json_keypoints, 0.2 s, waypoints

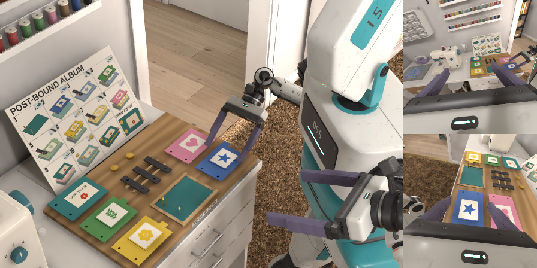R 274 -342 70, 61 53 -59, 65 -76 0, 112. L 297 230 481, 66 -66 -37, -72 -69 -6, 128. Base. Camera 609 899 1279, -15 -73 -66, -98 21 -1
{"right": {"points": [201.0, -405.5, 140.6, 231.4, -292.3, 69.8, 317.3, -392.6, 69.4]}, "left": {"points": [217.6, 309.2, 524.7, 243.1, 179.3, 476.3, 349.9, 281.3, 484.8]}, "base": [0.0, 0.0, 0.000]}

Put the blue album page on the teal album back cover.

{"right": {"points": [206.4, -401.6, 122.0, 237.0, -288.7, 50.7, 322.5, -389.3, 50.5]}, "base": [-0.2, 0.0, 0.000]}
